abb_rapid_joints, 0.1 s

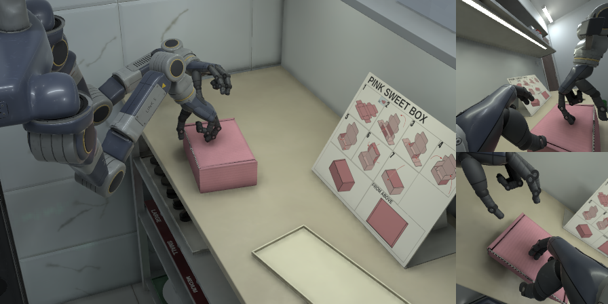R joints -65 46 25 83 -33 -100 32, 432 138 96, -20 8 -98, 98 -1 -20, 56, tips 15 11 124, 24 83 126, 6 82 125, -10 40 66, -21 39 60. L joints 48 40 -27 64 102 -95 -56, 518 241 143, 2 -78 -62, -55 51 -66, 74, tips 15 -2 124, 23 -91 125, 6 -91 126, -10 -41 66, -21 -39 60. Torso joints 602. Base. Camera 45 -1293 984, 27 80 -54, 95 -32 0
T_ROB_R: MoveAbsJ [-64.7,45.7,25.0,82.5,-32.7,-100.1,32.5], vmax, fine, tool0;
T_ROB_R: g_MoveTo 56.1;
T_ROB_R: Set_thumb [15.1,11.3,124.1];
T_ROB_R: Set_index [24.1,83.3,125.6];
T_ROB_R: Set_middle [6.0,81.5,124.8];
T_ROB_R: Set_ring [-10.0,39.8,65.8];
T_ROB_R: Set_little [-21.2,39.2,59.9];
T_ROB_L: MoveAbsJ [48.4,40.0,-26.7,63.7,102.0,-94.6,-55.6], vmax, fine, tool0;
T_ROB_L: g_MoveTo 74.0;
T_ROB_L: Set_thumb [14.9,-2.1,124.2];
T_ROB_L: Set_index [23.4,-91.1,125.5];
T_ROB_L: Set_middle [6.2,-91.2,125.5];
T_ROB_L: Set_ring [-10.0,-40.7,66.0];
T_ROB_L: Set_little [-21.3,-39.3,59.8];
Set_torso [602.2];
Set_base [0.0,0.0,0.0];

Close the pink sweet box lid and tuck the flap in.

T_ROB_R: MoveAbsJ [-64.3,47.2,24.4,83.7,-33.3,-102.6,31.2], vmax, fine, tool0;
T_ROB_R: g_MoveTo 74.2;
T_ROB_R: Set_thumb [15.1,0.3,124.1];
T_ROB_R: Set_index [23.1,94.3,124.6];
T_ROB_R: Set_middle [6.0,94.5,124.8];
T_ROB_R: Set_ring [-10.1,40.3,66.1];
T_ROB_R: Set_little [-20.9,39.2,60.2];
T_ROB_L: MoveAbsJ [48.7,40.0,-26.6,64.0,102.1,-95.0,-55.4], vmax, fine, tool0;
T_ROB_L: g_MoveTo 78.0;
T_ROB_L: Set_thumb [14.9,-0.1,124.2];
T_ROB_L: Set_index [23.4,-93.1,125.5];
T_ROB_L: Set_middle [6.2,-93.2,125.5];
T_ROB_L: Set_ring [-10.0,-40.7,65.6];
T_ROB_L: Set_little [-21.0,-39.4,59.3];
Set_base [0.2,-0.1,0.0];
